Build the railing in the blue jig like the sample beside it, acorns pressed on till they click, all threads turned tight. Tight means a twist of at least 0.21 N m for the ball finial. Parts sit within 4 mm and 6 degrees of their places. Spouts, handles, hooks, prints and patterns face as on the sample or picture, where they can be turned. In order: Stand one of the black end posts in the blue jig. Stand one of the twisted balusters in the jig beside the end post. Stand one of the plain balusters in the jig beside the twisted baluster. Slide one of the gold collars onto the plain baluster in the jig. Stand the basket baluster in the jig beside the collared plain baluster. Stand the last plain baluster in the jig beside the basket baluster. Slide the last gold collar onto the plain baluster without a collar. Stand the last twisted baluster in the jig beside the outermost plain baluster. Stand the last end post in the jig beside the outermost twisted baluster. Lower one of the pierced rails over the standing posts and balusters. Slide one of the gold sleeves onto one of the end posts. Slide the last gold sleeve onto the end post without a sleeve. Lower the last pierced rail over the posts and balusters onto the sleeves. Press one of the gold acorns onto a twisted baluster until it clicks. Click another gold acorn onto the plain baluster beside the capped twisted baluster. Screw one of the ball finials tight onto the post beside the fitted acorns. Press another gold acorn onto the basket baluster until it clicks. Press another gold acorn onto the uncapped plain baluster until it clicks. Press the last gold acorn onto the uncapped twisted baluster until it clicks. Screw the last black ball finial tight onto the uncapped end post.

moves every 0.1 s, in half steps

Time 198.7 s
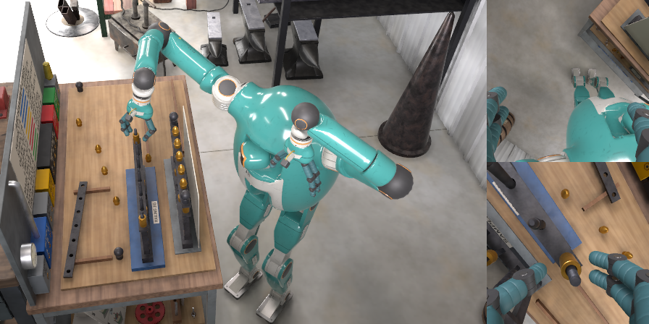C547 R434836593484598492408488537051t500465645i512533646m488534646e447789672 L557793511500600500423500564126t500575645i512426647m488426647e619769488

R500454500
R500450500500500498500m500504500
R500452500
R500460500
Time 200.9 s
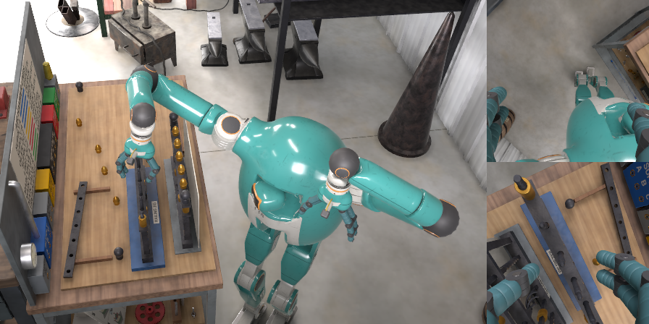C547 R443822530486598490403488521062t500460645i512539647m488539646e441789606 L578793469500600500413500550126t500575645i512426647m488426647e643769458

B522521518
B515515513
B509509507
hold
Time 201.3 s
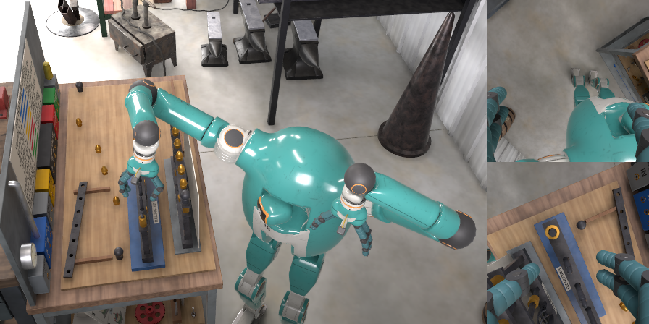C547 R447822515486598489402488517062t500460645i512539647m488539646e442789591 L585793459500600501411500546126t500575645i512426647m488426647e650769451

hold
hold
hold
hold
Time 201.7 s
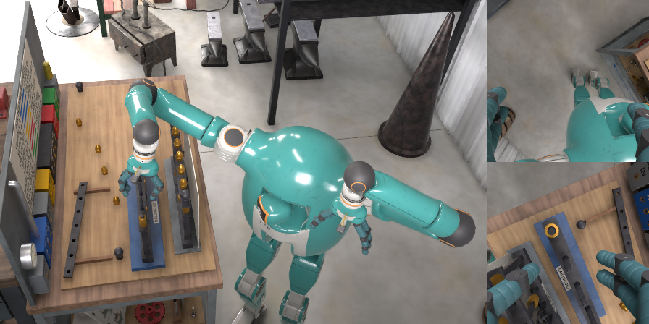C547 R446822516486598489402488517062t500460645i512539647m488539646e442789591 L584793460500600500411500546126t500575645i512426647m488426647e650769451

R490494499504500499500
R474488503509500498500
R457480504514500496500
R443474504519502493500
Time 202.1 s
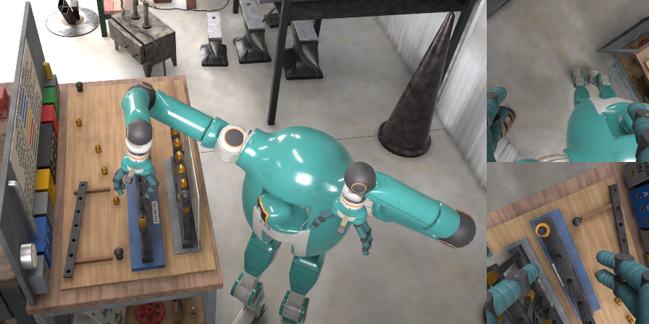C547 R441819516488599495402489517062t500460645i512539647m488539646e440790587 L585793460500600500411500546126t500575645i512426647m488426647e650769451

R443474504518502495500e492494462
R453482503513500498500e504476480
R461484505511500499500e510468488
R465490504511500499500e508472486
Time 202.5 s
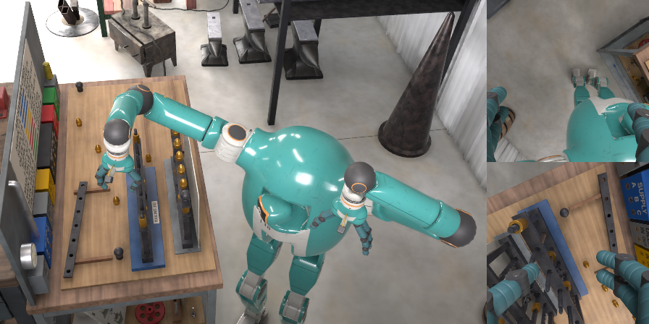C547 R430815517492599506402491516062t500460645i512539647m488539646e440787582 L585793460500600500411500546126t500575645i512426647m488426647e650769451

R466490503511500499500e510470486
R457502504e508478494
R444522507501498502500e503496505
R448532506499498504500
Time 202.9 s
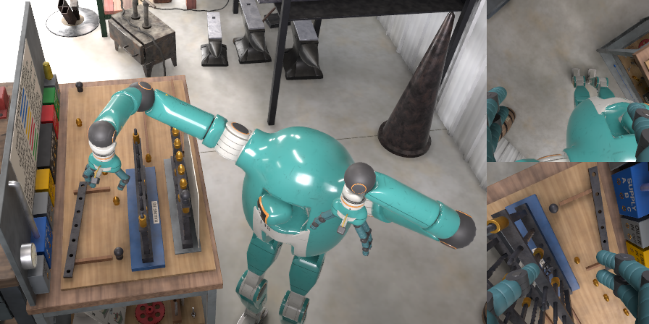C547 R421816518492599511402490515062t500460645i512539647m488539646e441783580 L585793460500600500411500546126t500575645i512426647m488426647e650769451

R472520504
R494506500
R501500498499500502500
hold
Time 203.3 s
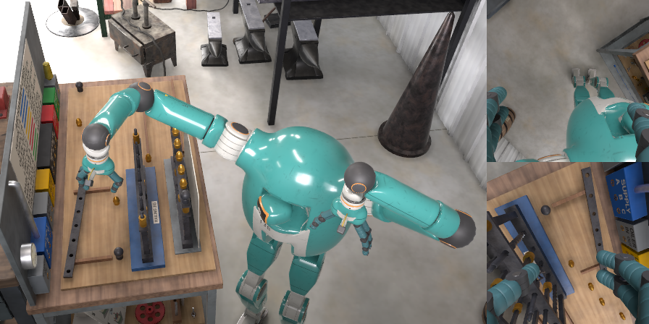C547 R417818518491599510402489515062t500460645i512539647m488539646e441784581 L585793460500600500411500546126t500575645i512426647m488426647e650769451

R498504501
R494514507498498501500
R486530513495494503500
R475550522491490504500
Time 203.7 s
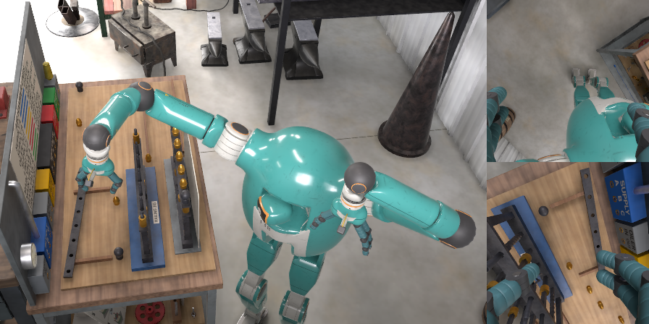C547 R415822519489599508402488513062t500460645i512539647m488539646e441785584 L585793460500600500411500546126t500575645i512426647m488426647e650769451

R464568529487488502500
R458584536486488504500
R454590537486486504500
R451590534489486501500
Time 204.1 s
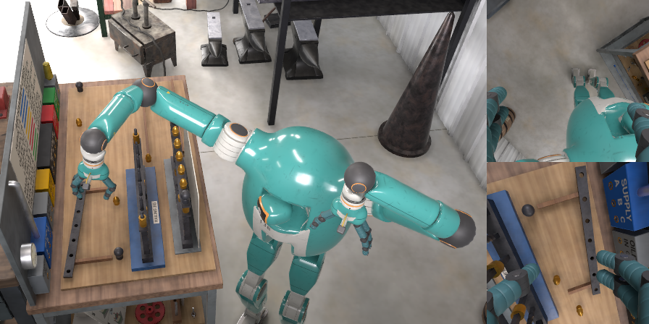C547 R408836525487599498401487506062t500460645i512539647m488539646e443791596 L585793460500600500411500546126t500575645i512426647m488426647e650769451

R448590529495488496500
R444590521500492494500
R442592514503492490500
R443590510505492489500
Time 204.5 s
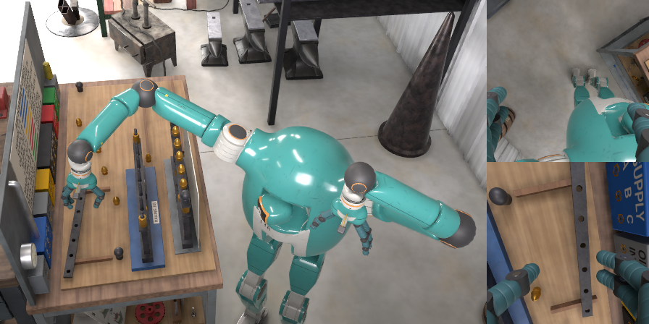C547 R395859531492600495400492498062t500460645i512539647m488539646e442793595 L585793460500600500411500546126t500575645i512426647m488426647e650769451

R445584511507494490500
R455572510507496492500e479510442
R471554506504496495500e486508456
R485534502501498498500e493504475
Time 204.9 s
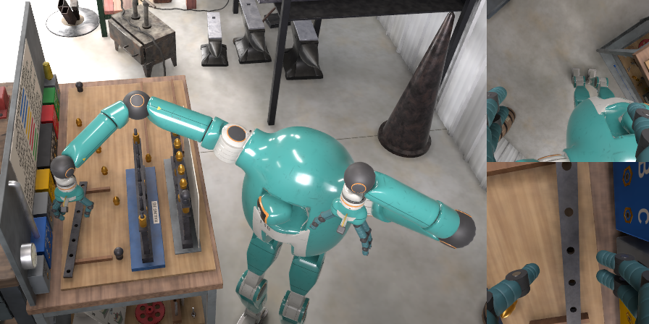C547 R385875532499600499400499494062t500460645i512539647m488539646e437795583 L584793460500600500411500546126t500575645i512426647m488426647e650769451

R494520500
hold
hold
hold
